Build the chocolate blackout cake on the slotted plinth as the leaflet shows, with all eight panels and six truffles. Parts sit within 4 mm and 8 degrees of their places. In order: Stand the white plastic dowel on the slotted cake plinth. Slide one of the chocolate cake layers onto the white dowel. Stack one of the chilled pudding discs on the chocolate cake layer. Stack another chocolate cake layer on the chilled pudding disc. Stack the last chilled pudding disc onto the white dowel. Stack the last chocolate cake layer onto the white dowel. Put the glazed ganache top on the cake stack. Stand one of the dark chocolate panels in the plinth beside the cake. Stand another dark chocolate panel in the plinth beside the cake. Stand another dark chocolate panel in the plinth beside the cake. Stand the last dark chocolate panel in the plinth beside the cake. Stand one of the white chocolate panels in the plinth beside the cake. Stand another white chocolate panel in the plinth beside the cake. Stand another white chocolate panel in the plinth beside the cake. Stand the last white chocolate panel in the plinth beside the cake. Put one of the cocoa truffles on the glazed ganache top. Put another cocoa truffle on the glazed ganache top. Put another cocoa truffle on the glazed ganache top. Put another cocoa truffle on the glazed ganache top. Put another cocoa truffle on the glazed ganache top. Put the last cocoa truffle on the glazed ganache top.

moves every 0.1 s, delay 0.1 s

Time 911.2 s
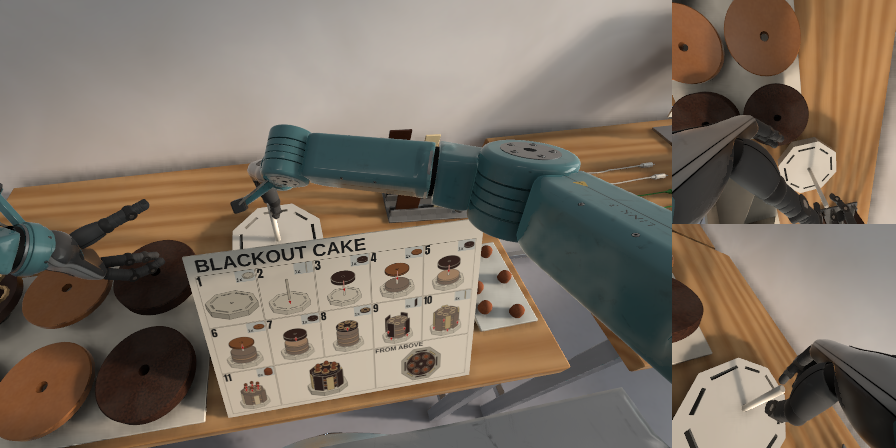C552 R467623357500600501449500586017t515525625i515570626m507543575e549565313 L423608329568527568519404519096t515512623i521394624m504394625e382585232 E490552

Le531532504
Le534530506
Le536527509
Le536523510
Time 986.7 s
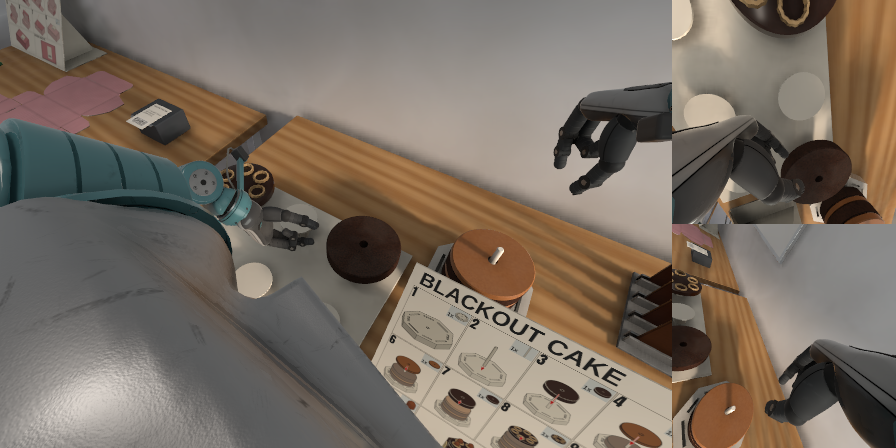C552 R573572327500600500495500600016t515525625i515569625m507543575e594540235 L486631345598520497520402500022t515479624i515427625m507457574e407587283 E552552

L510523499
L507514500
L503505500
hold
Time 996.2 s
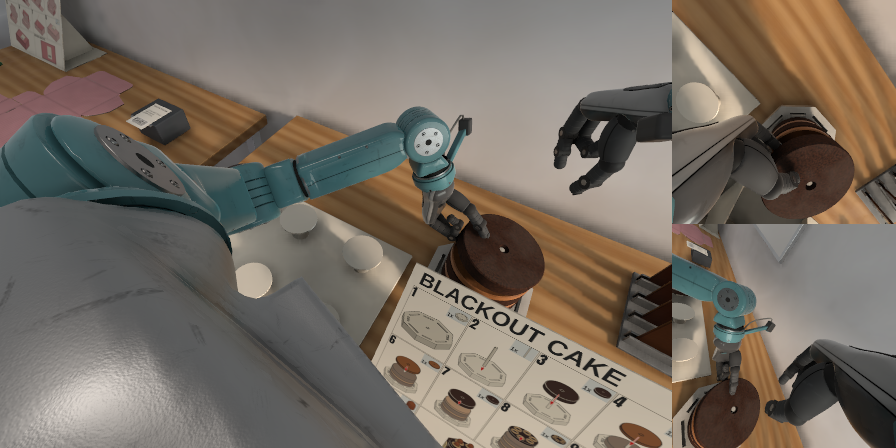C552 R573572327500600500495500600016t515525625i515569625m507543575e594540235 L561619336577543453537410478013t515469623i515428626m507455563e466590333 E552552

L500499500t500512501i500493500m500501506
L496499502t500511501i500493499
L492500505m499500506
L491500506t500504500m499500506
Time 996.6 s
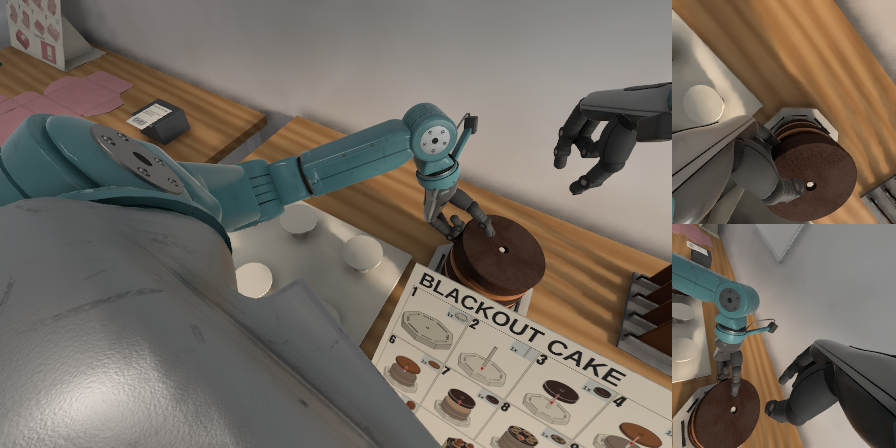C552 R573572327500600500495500600016t515525625i515569625m507543575e594540235 L560619337576545454539411477028t515481624i515419625m507456569e465590334 E552552

L491500506
L491500505i501501500
L490500505i501502500m500500502
L490500506i501503500
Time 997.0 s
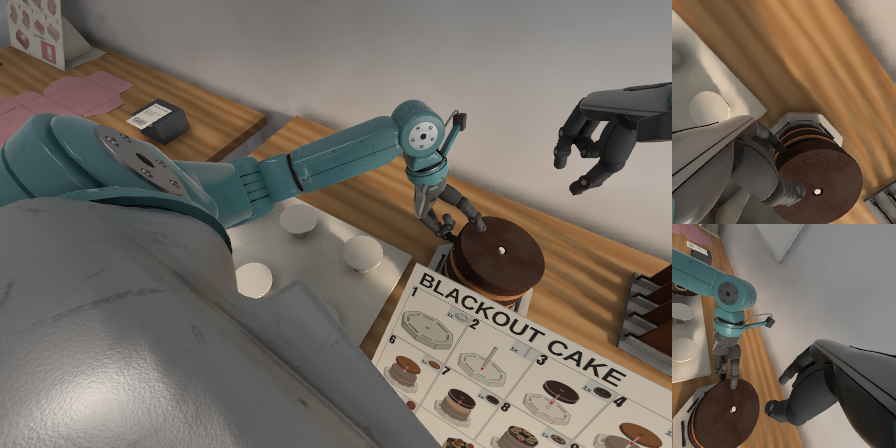C552 R573572327500600500495500600016t515525625i515569625m507543575e594540235 L556619340577545454539411477030t515483624i515419625m506456574e462589334 E552552

L491500505i500504500
L495500503
hold
L500500500
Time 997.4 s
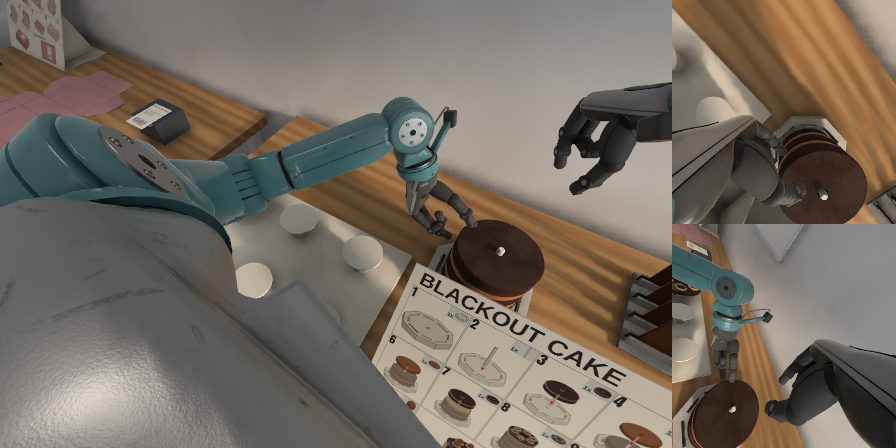C552 R573572327500600500495500600016t515525625i515569625m507543575e594540235 L554619341576545454539411477028t515483624i515422625m506456574e459588335 E552552

hold
L499498501t500498500i499502500
L492491505t500496500i499504500
L485482509i500504500
L478476512t500496500i500504500
L475476512t500497500i500504500
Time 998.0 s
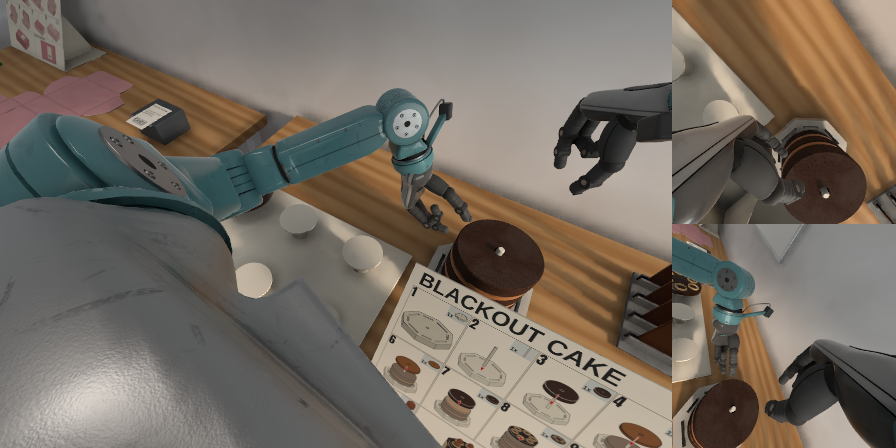C552 R573572327500600500495500600016t515525625i515569625m507543575e594540235 L550613344577545454539411477023t515480624i515426625m506456574e455585337 E552552

L474483510500497500500i500502500
L473492507500493499500t501490498i501510498m500500497
L465501506499488498500t500499500i500501500m501500500
L457506505499484498500t501493499i501507499m500500499
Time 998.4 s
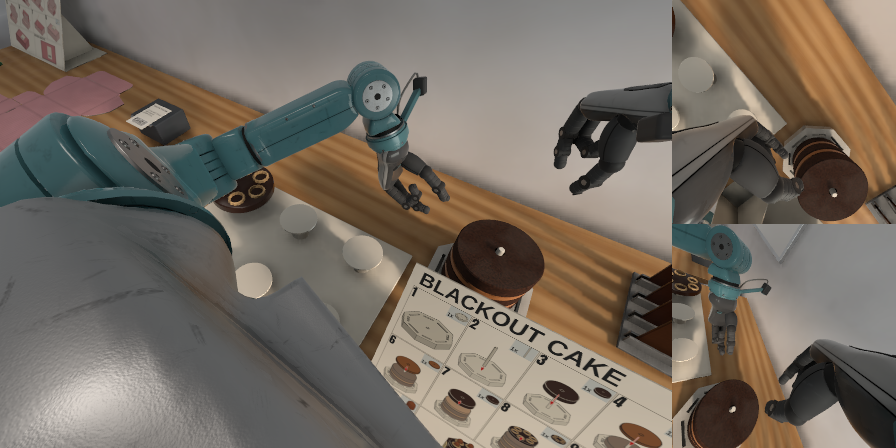C552 R573572327500600500495500600016t515525625i515569625m507543575e594540235 L536608348581544462540410481013t516473623i516433624m506457573e441582336 E552552

L451508505499482498500t499504501i499497501m500500502e444492477
L450509504499481497500t500503501e447495469
L450511504499481497500e453500461
L450511504499481498500e460505454
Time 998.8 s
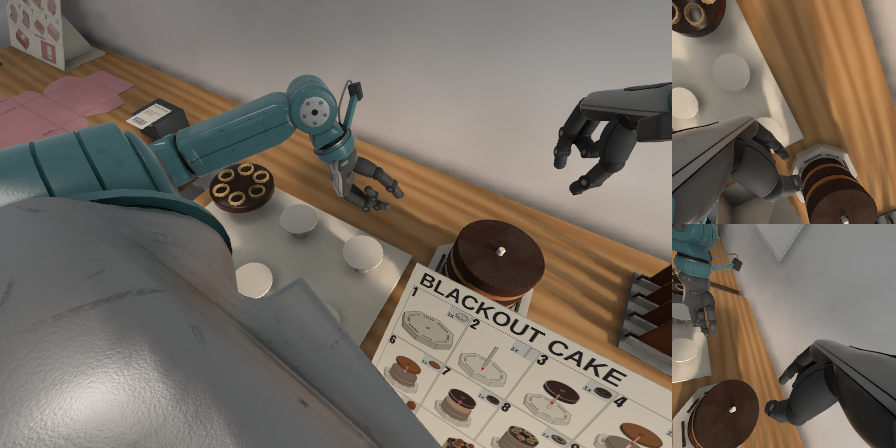C552 R573571327500600500495500600016t515525625i515569625m507543575e594540235 L518611351590541482540409492017t515475624i515430625m506457574e419579323 E552552

L450510505499481498500t500501500
L450511505500481498500
L450511505500481498500
L450511505500481498500
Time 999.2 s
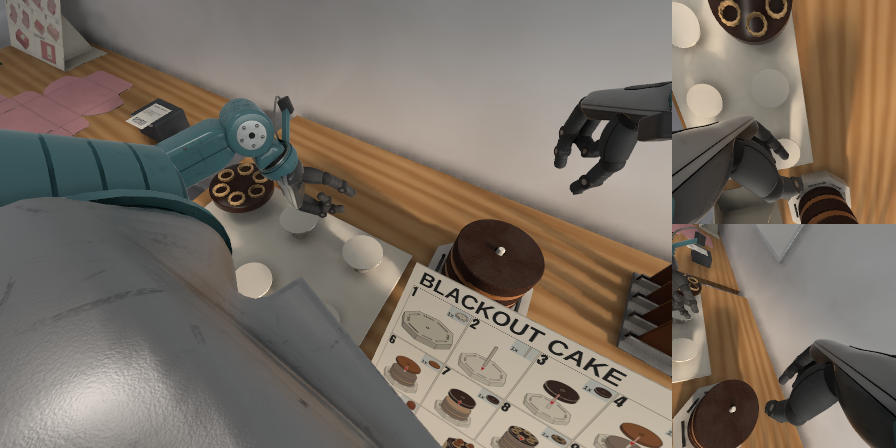C552 R573571327500600500495500600016t515525625i515569625m507543575e594540235 L497615354592537508537407503018t515477625i515430625m506457574e407582301 E552552

L451510504501481498500
L451510504501480498500
L451510505501480498500
L451511505501481498500e504505457
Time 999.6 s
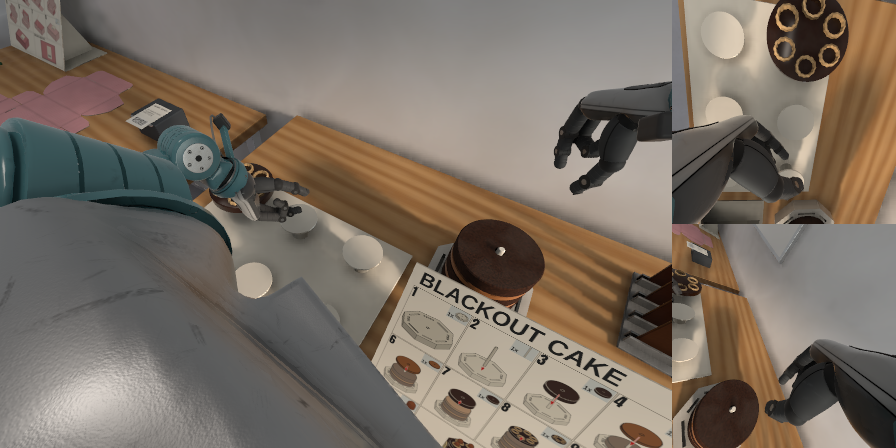C552 R573571327500600500495500600016t515525625i515569625m507543575e594540235 L476619357588534534532406512018t515477625i515430625m506457574e403583280 E552552

L452510505501481498500e511510460
L453510505501480498500
L453510505502480498500
L452511505502481498500
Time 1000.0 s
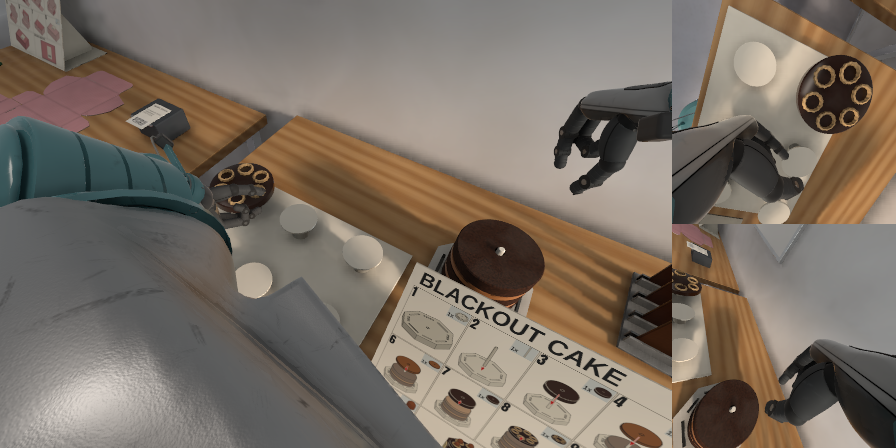C552 R573571327500600500495500600016t515525625i515569625m507543575e594540235 L455623360576531558524405519018t515477625i515430625m506457574e407586265 E552552

L453510505502481498500
L457509505502482499500
L467510505501485499500
L477511506501488499500
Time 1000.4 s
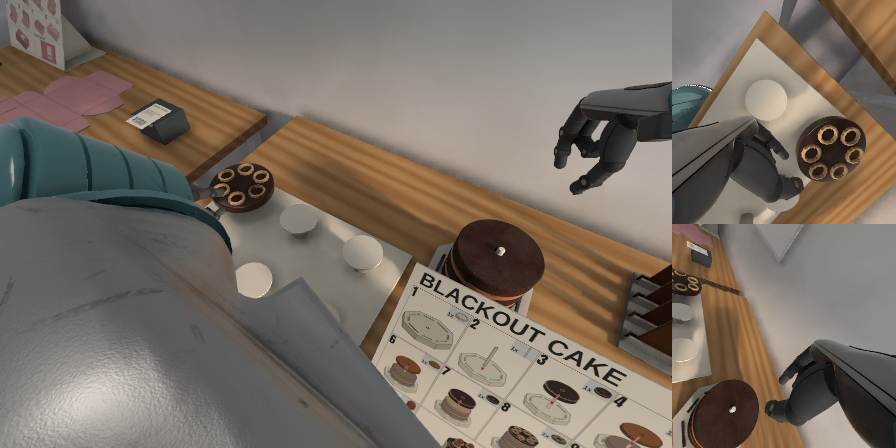C552 R573571327500600500495500600016t515525625i515569625m507543575e594540235 L434627363557527577516404522018t515477625i515430625m506457574e410587259 E552552

L486514508501492500500e502502503
L493519509e499502508
L500522510
L504521510
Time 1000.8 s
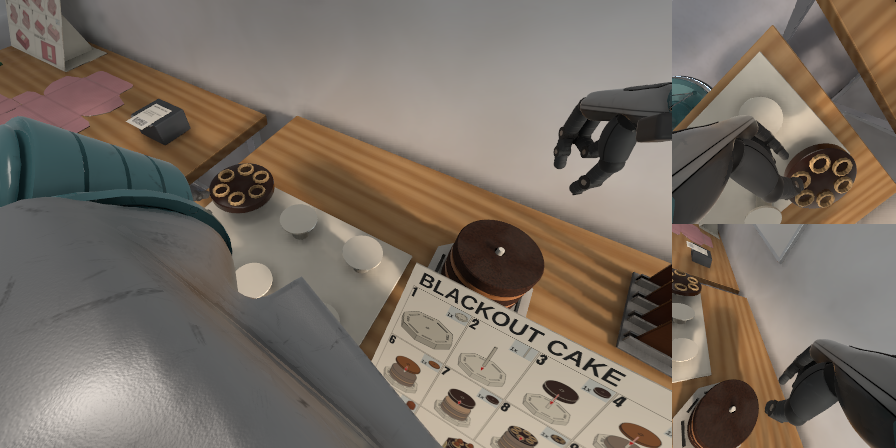C552 R573572327500600500495500600016t515525625i515569625m507543575e594540235 L430634366552526581514403522018t515477625i515430625m506457574e411589261 E552552

L504513507
hold
hold
hold
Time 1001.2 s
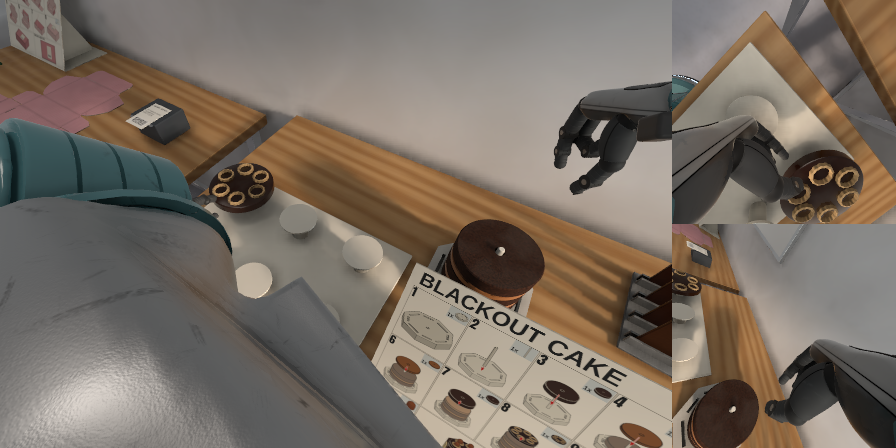C552 R573571327500600500495500600016t515525625i515569625m507543575e594540235 L431638369552526582514403522018t515477625i515430625m506457574e412591263 E552552

L504502506
L509504512
L510503515
L509501514
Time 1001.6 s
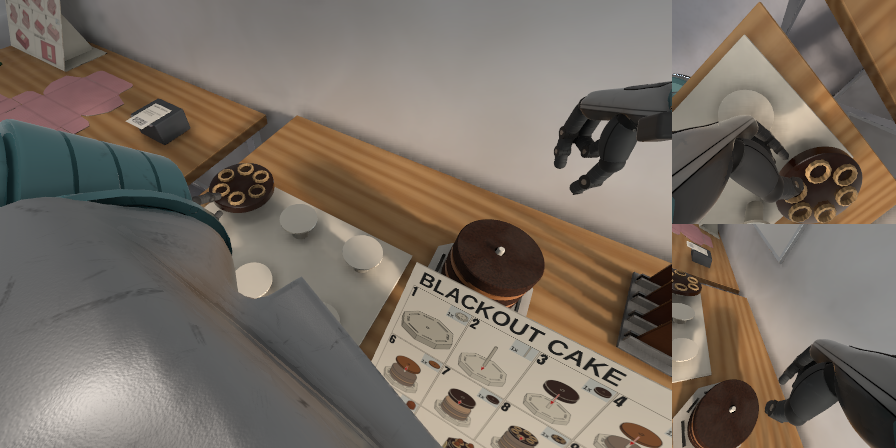C552 R573571327500600500495500600016t515525625i515569625m507543575e594540235 L434639372552526581514403522018t515477625i515430625m506457574e413593267 E552552

L508500513
L508500512
L505500508
hold
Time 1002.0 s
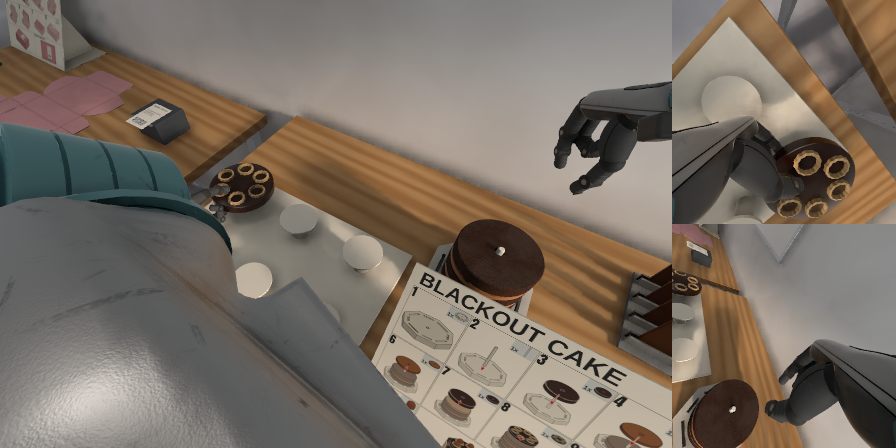C552 R573571327500600500495500600016t515525625i515569625m507543575e594540235 L437639377552526581514403522018t515477625i515430625m506457574e414594272 E552552

hold
L500500500501499499500t500497500i500502500
L500500499503499498500t500494500i500504500
L499500499504500498500
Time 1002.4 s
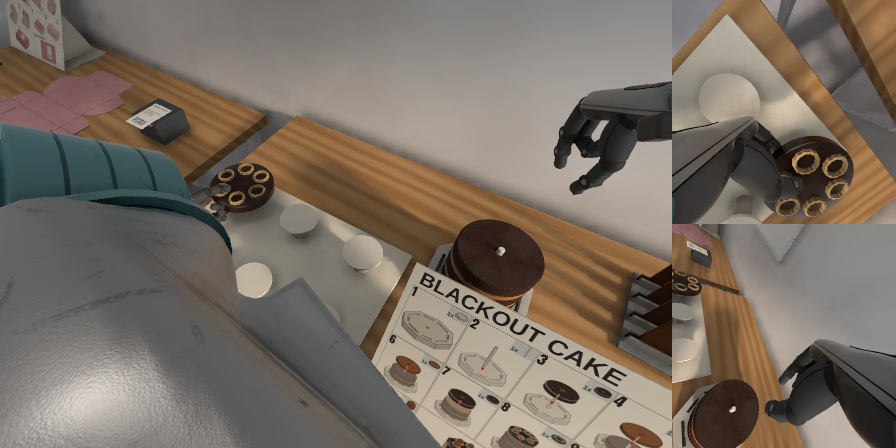C552 R573571327500600500495500600016t515525625i515569625m507543575e594540235 L437639377551524582513403520015t515474625i515431625m506457574e415595271 E552552

L499500499504500498500t500495500i500504500
L499500498503500498500t500495500i500499500
L499500498503500498500
Lt500496500
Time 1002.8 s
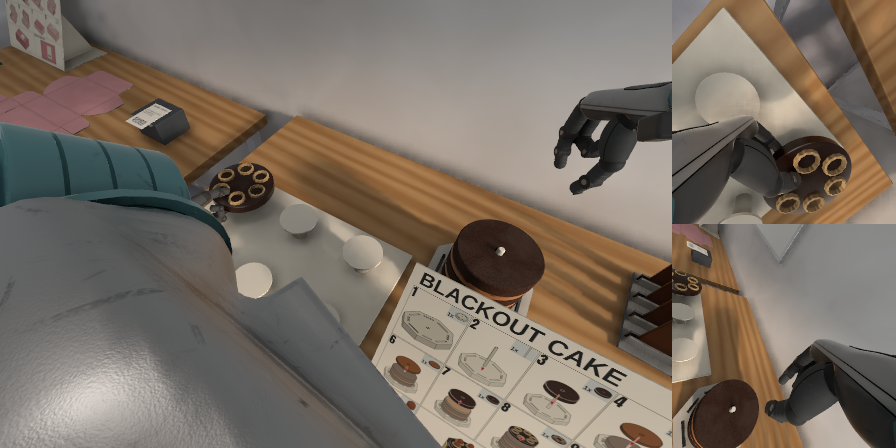C552 R573571327500600500495500600016t515525625i515569625m507543575e594540235 L436639377552518583510402515010t515468625i515431626m506457574e416595269 E552552

Lt500496500
Lt500496500
Lt500496500
Lt500496500
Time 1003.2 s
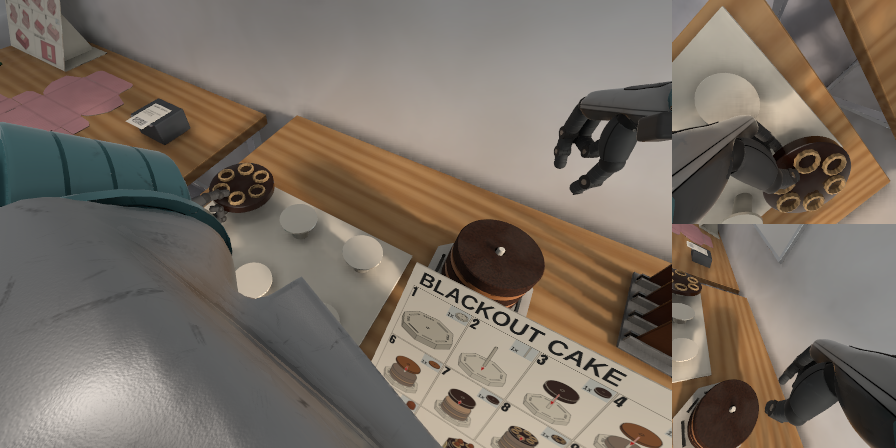C552 R573571327500600500495500600016t515525625i515569625m507543575e594540235 L436639377552518583510402515005t516464625i515430625m506457575e416595269 E552552

Lt499496500
Lt499495500
Lt499498499i500502500
Lt501494498i501507499m500500498
Lt501491496i501511498m500500497
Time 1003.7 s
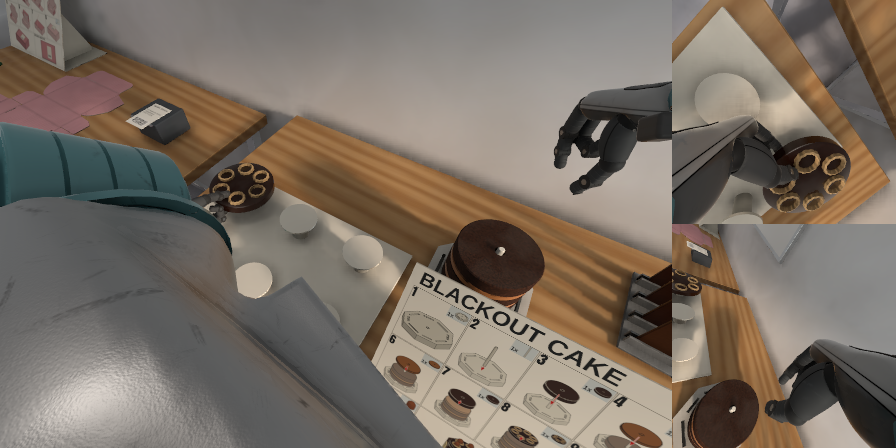C552 R573571327500600500495500600016t515525625i515569625m507543575e594540235 L436639377552518583510402515002t516461625i515432625m506457574e416595269 E552552

Lt501490496m500500497
Lt500492497i501508498m500500497
L500498500501500499500t500494498i501506498m500500497
L499491500503500498500m500500497
L499484499506500496500m500500497
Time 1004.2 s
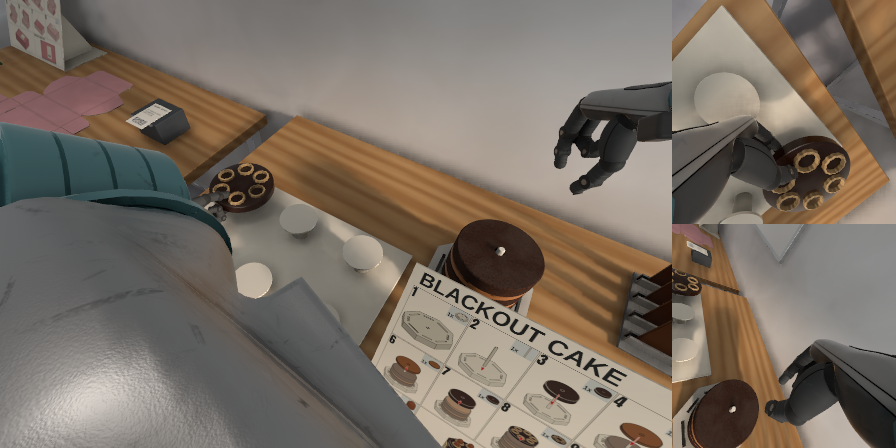C552 R573571327500600500495500600016t515525625i515569625m507543575e594540235 L436637377552516584508401513001t515460624i515432625m506456569e416595268 E552552

L499479499507500495500m500500497
L499477499508500495500i501507499m500500497
L500477499509500495500t501492498i501509499m500500497
L500478498509500495500t501491497i501511498m500500497
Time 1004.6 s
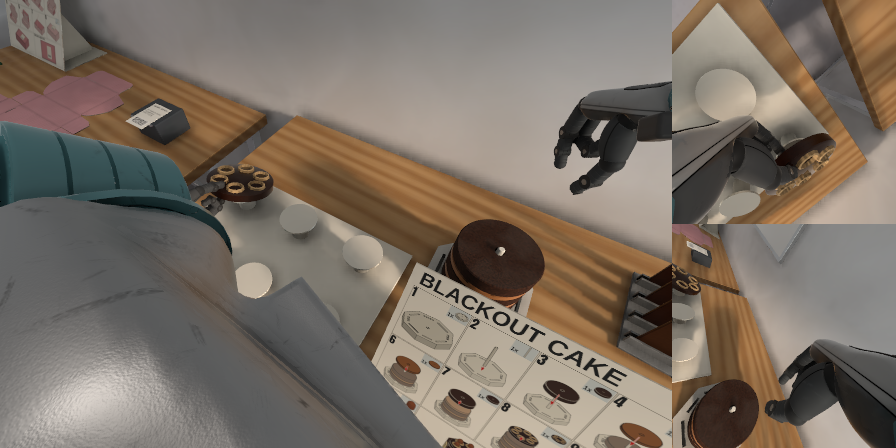C552 R573571327500600500495500600016t515525625i515569625m507543575e594540235 L436628376553503585501400502002t515461624i515430625m506456566e416595264 E552552

L499479499508500495500t501489497i501514497m500499498
L499480500507500495500t501488495i502516496m500499498
L500488500505500497500t501486495i502518496
Lt501487495i503517496
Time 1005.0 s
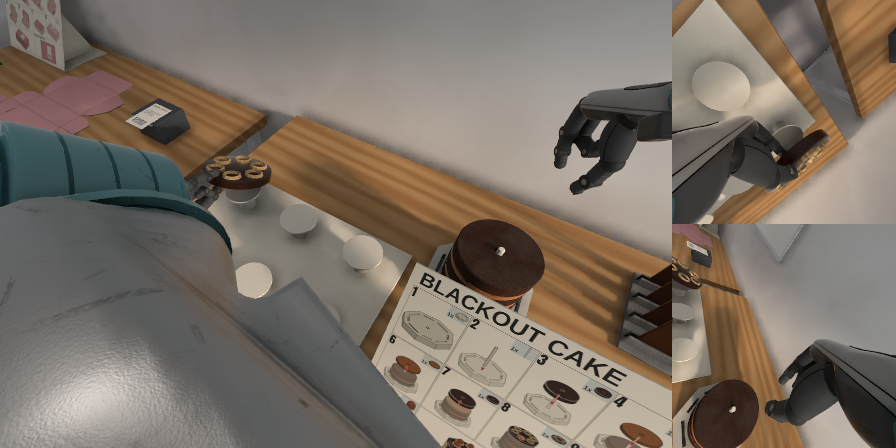C552 R573571327500600500495500600016t515525625i515569625m507543575e594540235 L436620376553492585496400493002t516460624i514430625m506455563e417594261 E552552

hold
hold
Rt500505500i500495500 L509497497501505499500
L520495495501510499500
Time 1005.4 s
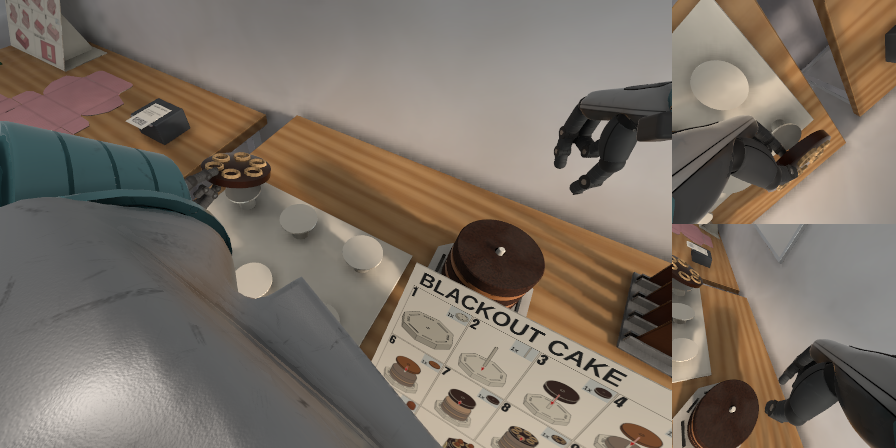C552 R573571327500600500495500600015t515525625i515568625m507543575e594540235 L437620375555492583495400493002t516460624i515430626m506455563e417594261 E552552

Rt500505500i500495500 L530494494501515499500
Rt500505500i501495500 L536493493501518499500
Rt500504500i501495500 L539492492501519499500
Rt500505500i501495500 L540492492501520499500
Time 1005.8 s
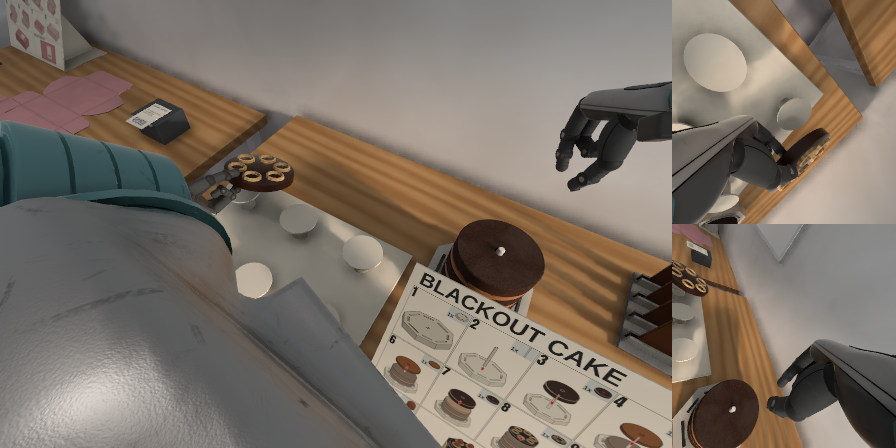C552 R573571327500600500495500600006t515532625i516562626m507543575e594540235 L452617372573491568493400494002t516460624i515430626m506455563e415593265 E552552

Rt500505500i500495500 L540492492501520499500
Rt500505500i500495500 L540492493501520499500
Rt499505500i500495500 L541492493501520499500
Rt500505500i501494500 L541492493501520499500
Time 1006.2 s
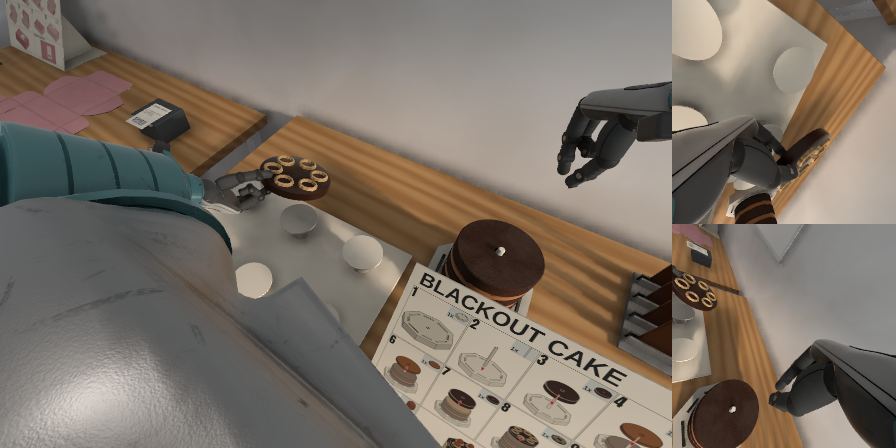C552 R573571327500600500495500600000t515537625i516556626m507543575e594540235 L470615368589490544491401496002t516460624i515430626m506455563e413593273 E552552

Rt500505500i501495500 L541492493501520499500
Rt500503499 L540492492501520499500
Rt501512496i502487495m500500498 L541492492501520498500
Rt502522491i504477490m500500497 L541492493500520498500
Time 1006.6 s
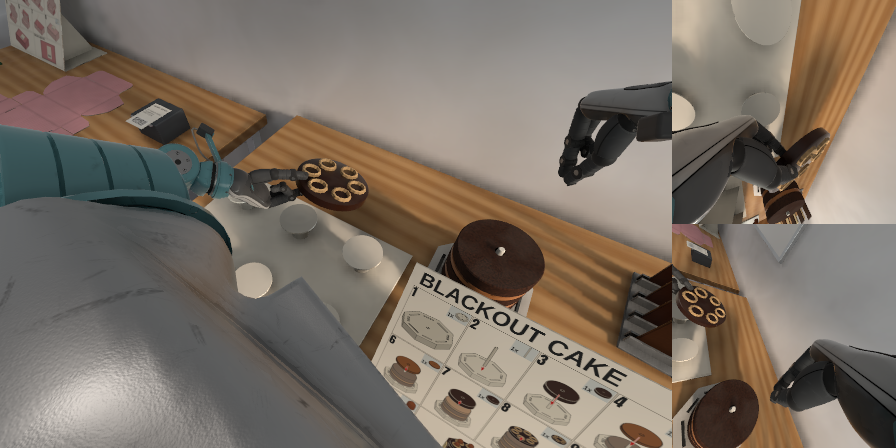C552 R573571327500600500495500600000t515541624i517551625m507543574e594540235 L490611363599488512488401498002t516460624i515430626m506455563e413594286 E552552

Rt502515495i503484494m500500497 L541492494500520499500
Rt501506498i501494498m500500497 L542492493500520499500
Rt500502499i499497499m500500497 L542493493500519499500
Rt499501499i495501500m500500497 L542492493500519499500
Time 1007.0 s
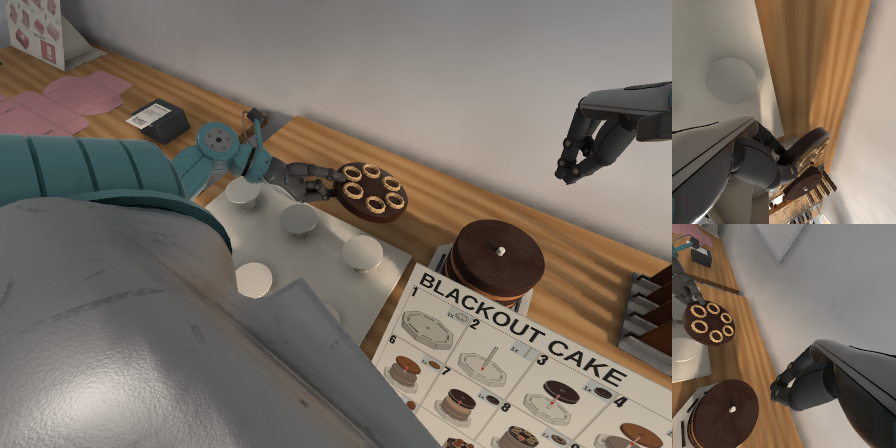C552 R573571327500600500495500600000t515540625i519550625m507543570e594540235 L505608360598487487488401502002t516460624i515430626m506455563e418593302 E552552

Rm500500499 L543492493500520499500
Rt500506498i500497499 L543492493500520499500
L542492493500519499500
L542492492500519499500
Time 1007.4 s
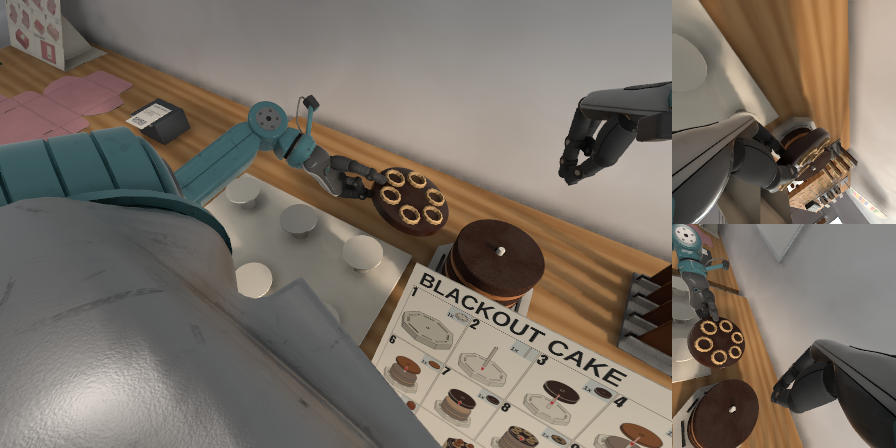C552 R573571327500600500495500600000t514541624i517552626m507543569e594540235 L523605356590487460488401506002t516460624i515430626m506455563e430592319 E552552

Rm500500499 L543492492500519499500
L544492493500520499500
Rt501504499 L544492493499520499500
Ri501497499 L544492493499519499500t500488496
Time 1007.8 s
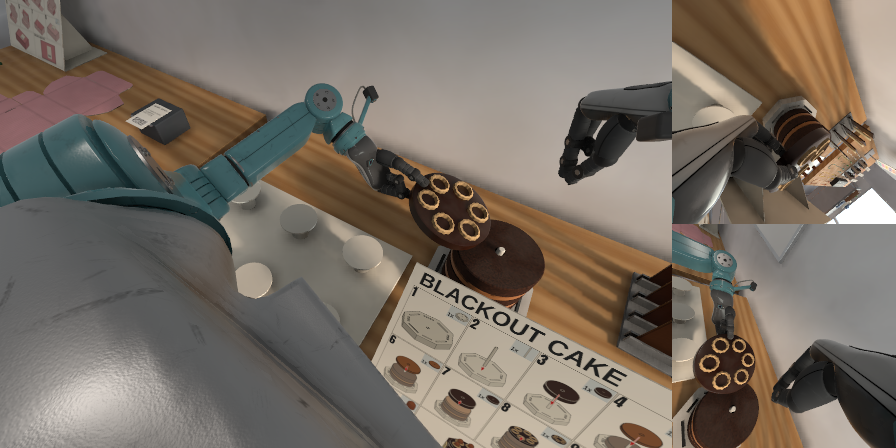C552 R573571327500600500495500600000t514541624i517552626m507543568e594540235 L541603352575486435489401510002t516460624i515430626m506455563e451590332 E552552

L545491492500519499500
L544491492500519499500
L538494492500517499500
L531497493500514499500
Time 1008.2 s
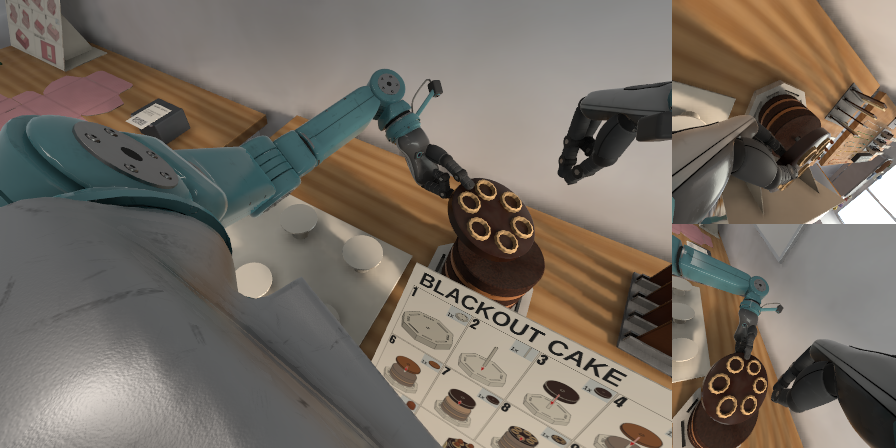C552 R573571327500600500495500600000t514541624i518552626m507543568e594540235 L557600348554485417492401513002t516460624i515430626m506455563e477582338 E552552

L522503494500508499500
L515509494500504499500
L509517494
L505519494
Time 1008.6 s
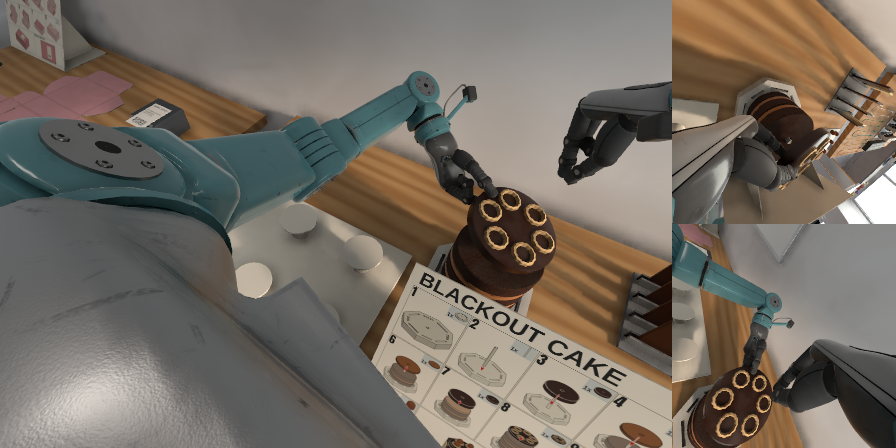C552 R573571327500600500495500600000t514541624i518552626m507543568e594540235 L564604345546485413492401513002t516461624i515430626m506455563e490577338 E552552

L502513496
hold
L500499500499500500500
hold
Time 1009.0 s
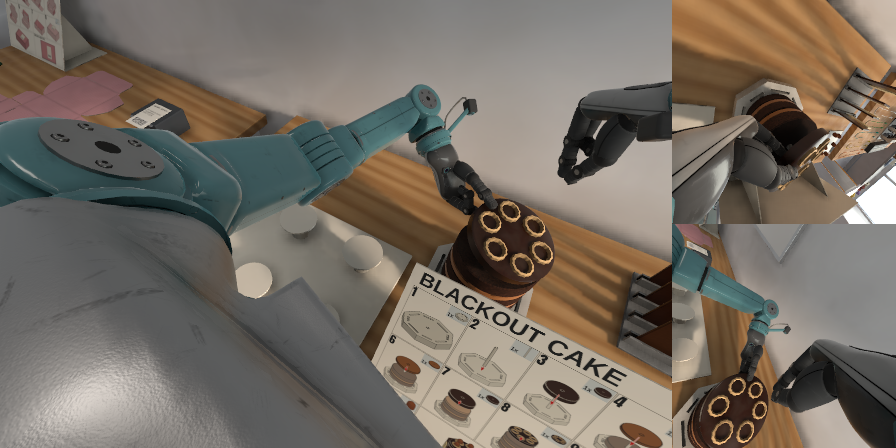C552 R573571327500600500495500600000t514541624i518552626m507543568e594540235 L565607344547485413492401513003t516461624i515430626m506455563e491577337 E552552

Rt500503498
R500501499 L500500500
R502507496 L500505503498502499500
R504516492500501500500i501497499 L498508503497504499500
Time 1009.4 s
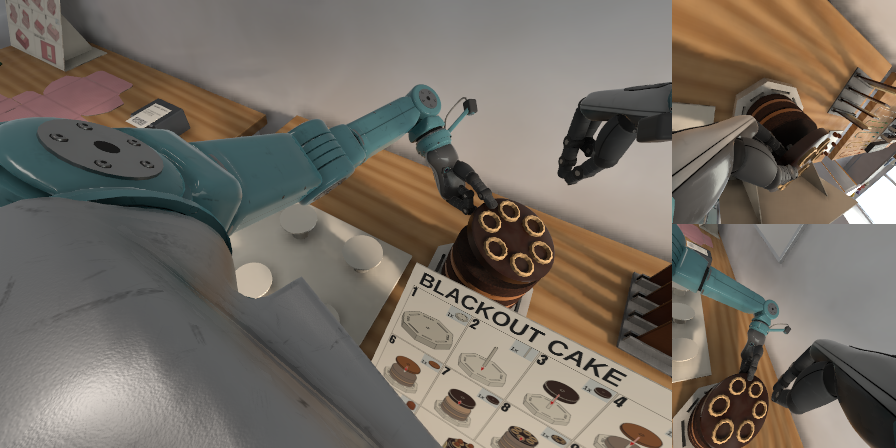C552 R573572326500600500495500600000t514541623i518552626m507543568e595541234 L565608345546484412492401514003t516461624i515430626m506455563e493575337 E552552

R507525487500502500500 L498506501500504501500
R508530484500503500500 L498503500505502503500
R508534482499503500500 L498502499509501504500
R508535481499503500500 L499502498510500504500i502517495
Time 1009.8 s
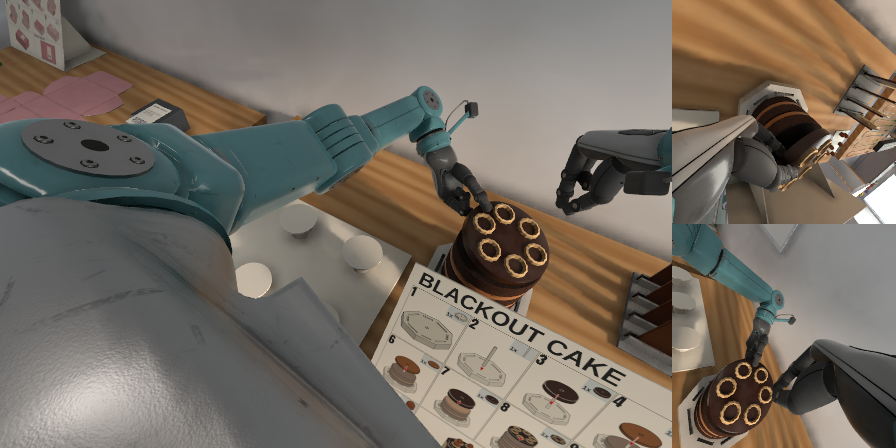C552 R576585320500600500499500600000t514541623i518552626m507543568e599548228 L564611345543491410496400509002t515460624i515431626m506455563e494574338 E552552

R508534483500503500500 L501501498511500505500
R507532486 L501500498511500505500
R504528491500501500500 L500500498510500505500
R501524495500501500500 L500501498510500505500
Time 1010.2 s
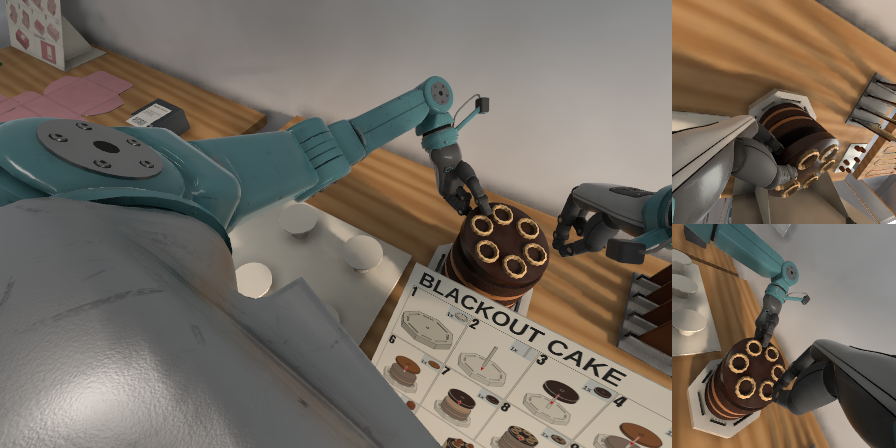C552 R579598314500600500501500600000t514541623i518552626m507543568e601556221 L564612344543508410504400493001t514460624i515432625m506455563e489577338 E552552

R500521499e499507498 L501501499509500504500
R500520502 L501500499508500503500
R499520504
R498520504
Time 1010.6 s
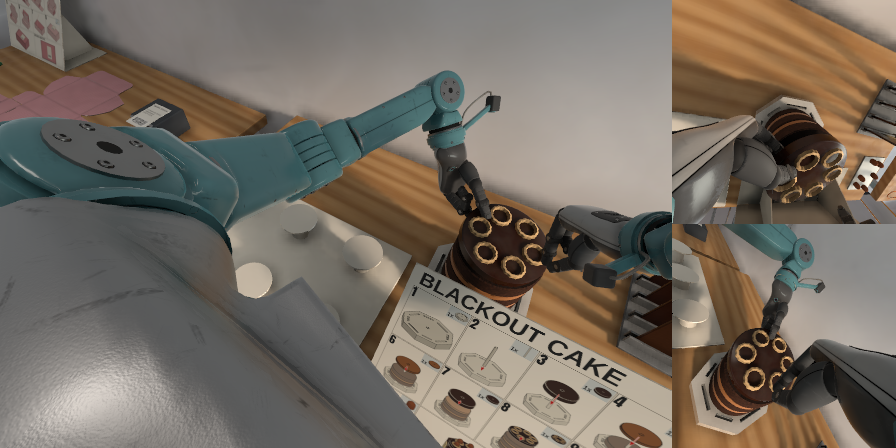C552 R579608315500600500502500600000t514541623i518552626m507543568e600560221 L564612344542520411508402482000t514459624i515432625m506455563e487578338 E552552

R498519504
R498516503
R499509502
hold
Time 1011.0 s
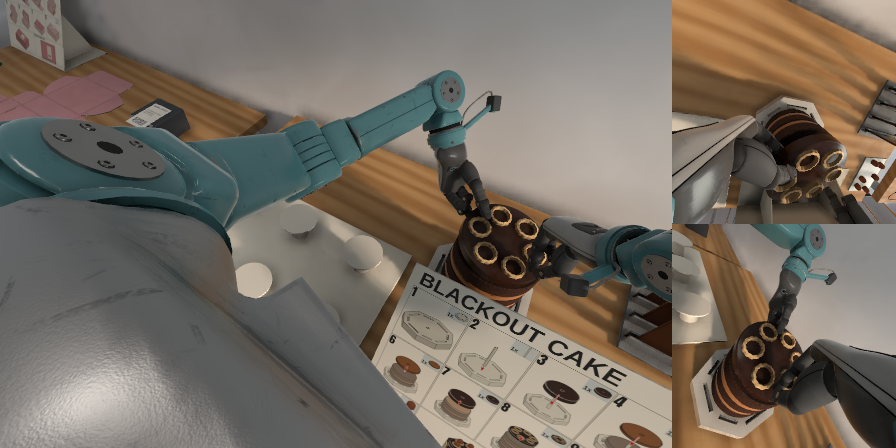C552 R578613316500600500502500600000t514541623i518552626m507543568e598563222 L564613344542519411508402482000t514459624i515432625m506455563e487578338 E552552

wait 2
R500500500 L500500499
L499500497t503490496
L499500496500500501500
L499500497
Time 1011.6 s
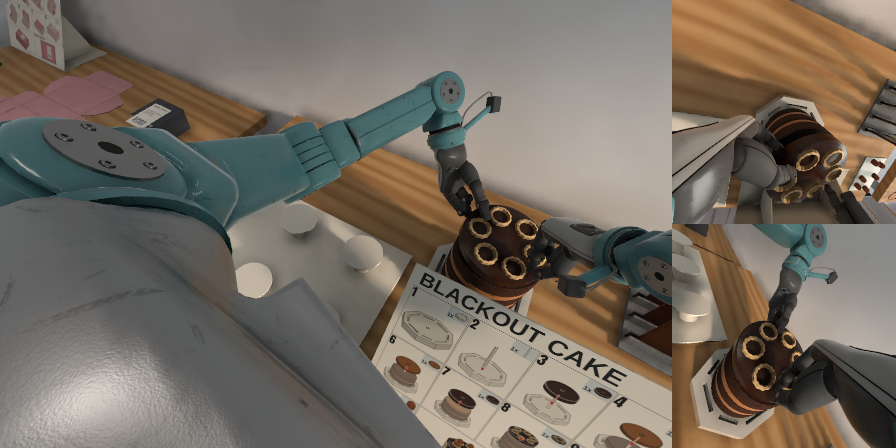C552 R578614316500600500502500600000t514541623i518552626m507543568e598563222 L564613343542520411508402482000t515459624i515432625m506455563e486578338 E552552

L500500498
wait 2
L501499498
hold
Ri500498499 L501500498
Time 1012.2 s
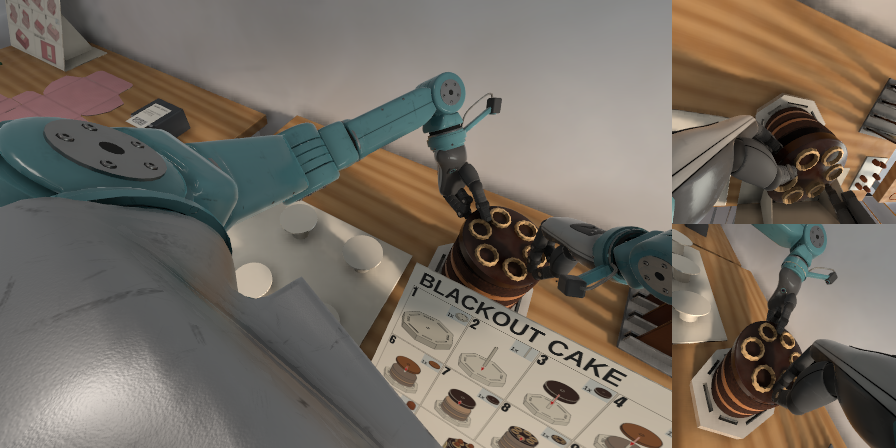C552 R578613316500600500502500600000t514541623i518552626m507543568e598563222 L564613342542520411509402482000t515459623i515432625m506455563e486579338 E552552

hold
hold
hold
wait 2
R500501500
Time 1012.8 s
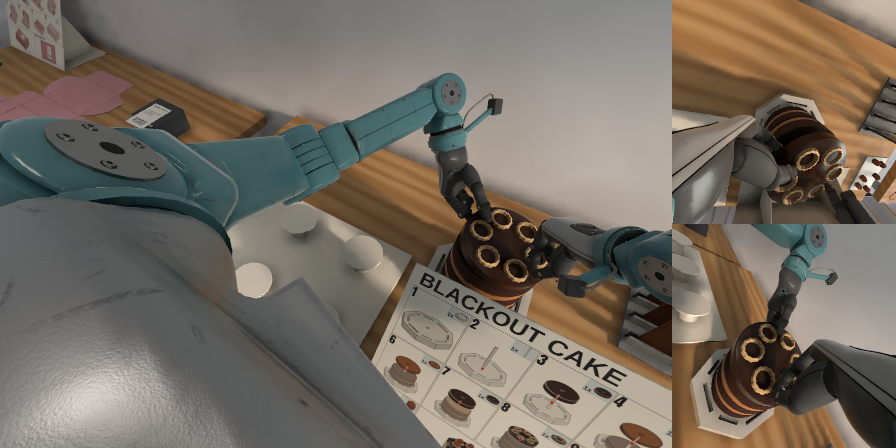C552 R578613316500600500502500600000t514541623i518552626m507543568e598563222 L564613342542520411509402482000t515459623i515432625m506455563e486579338 E552552

R500502500
R500502500
R500502500
hold
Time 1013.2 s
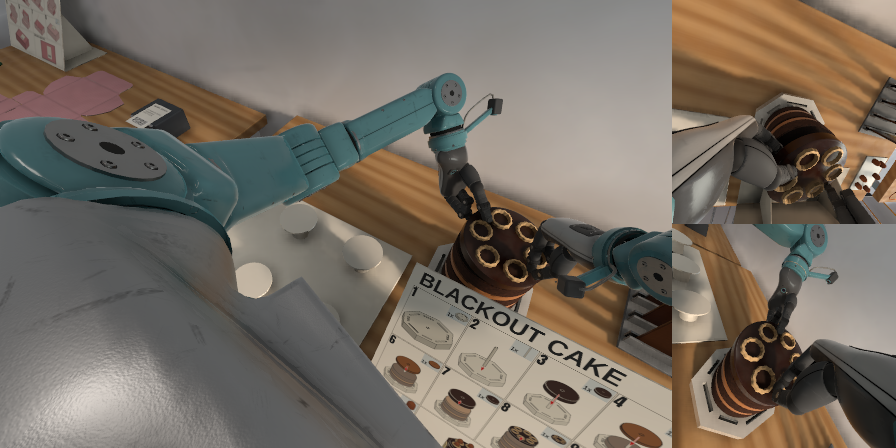C552 R578614316500600500502500600000t514541623i518552625m507543568e598563222 L564613342542520411509402482000t515459623i515432625m506455563e486579338 E552552

hold
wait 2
R500501500
L500499499503500501500t501495498i501508498
L501499498507500503500t499500500i500501500
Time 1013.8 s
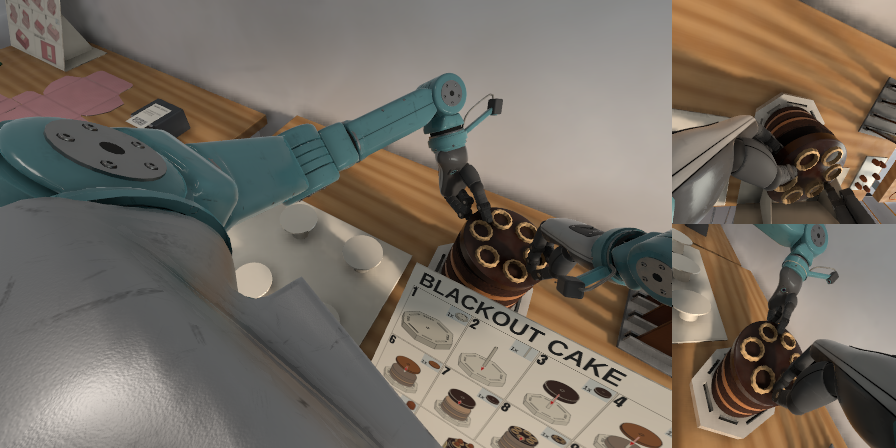C552 R578614316500600500502500600000t514541623i518552625m507543568e598564222 L564613342542520411509402482000t515459623i515432625m506455563e486579338 E552552

R500502500 L501498498510500505500t500501500i500499500
L502497497512500506500t500502500i500499500
R500501500 L502497497513500506500t500503500i500499500
Rt501503499 L502498497511500505500t500504500i500500499
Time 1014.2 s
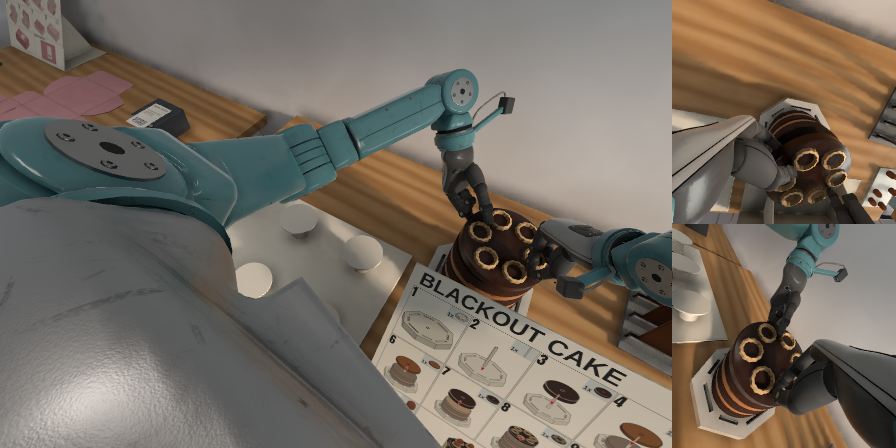C552 R578614316500600500502500600000t514541623i518552625m507543568e598564222 L565613341540536416516407467004t515460623i515428626m506455563e485578339 E552552

L501498498507500503500t500513501i500495500m500501504
R500501500 Lt501515501i501495500m500502507
Rt500502499 L499500502i501495500m500501509
R500502500 L497500505t500507500
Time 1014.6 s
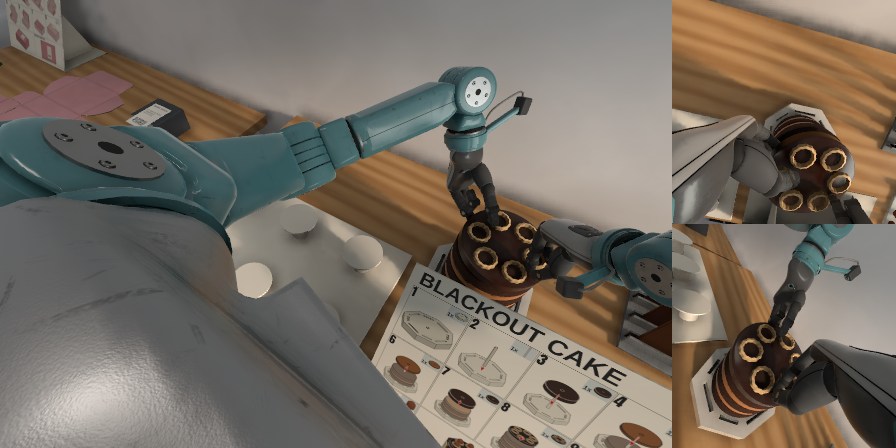C552 R578615316500600500502500600000t514541623i518552625m507543568e598564222 L565613340538545419519411459019t515473624i515421626m506457568e485578339 E552552

L496500508m500499504
R500501499 L496499508t500502500m500499503
L496499508i501503500m500500502
L496500509i501504500
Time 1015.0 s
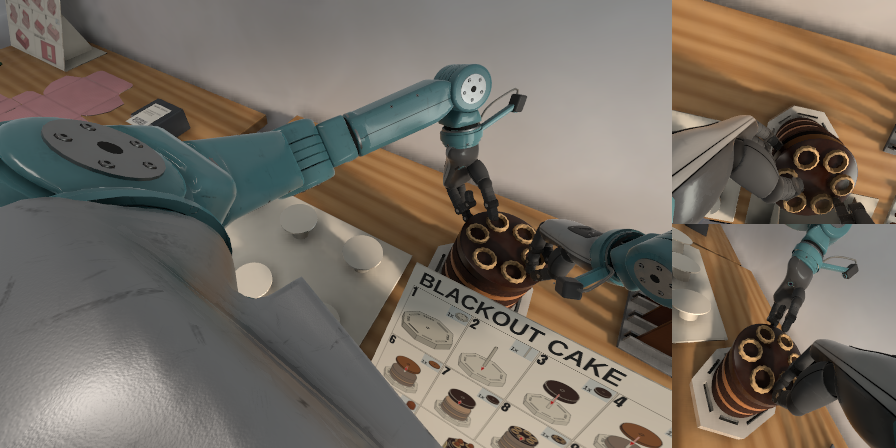C552 R578615316500600500502500600000t514541623i518552625m507543568e598564222 L564613343538545419519411459025t515478624i515418625m506456574e484577340 E552552

R500501500 L496500509i500505499
R500502500t501503499 L496500508
L497500506i500504500
Li500501501
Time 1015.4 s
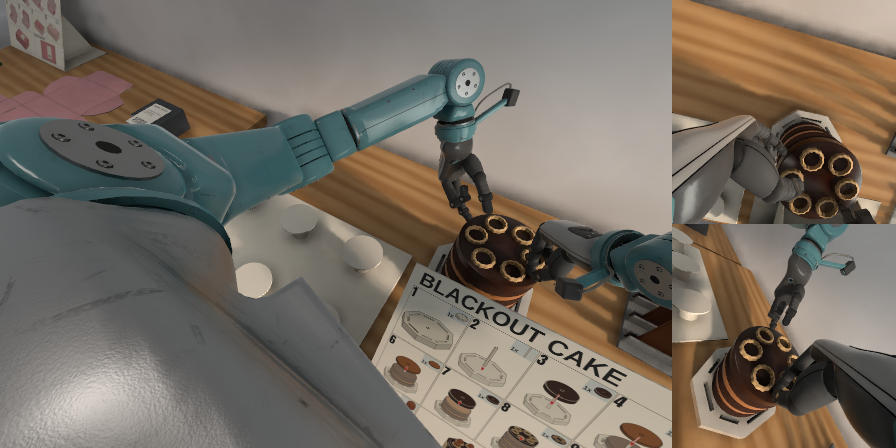C552 R578615316500600500502500600000t514541623i518552625m507543568e598564222 L562613347538545419519411459023t515478624i515422625m506457574e484576340 E552552

Li500501501
Li500502500
R500501500 Li500504500
Li500505500
R500500500 L500499501
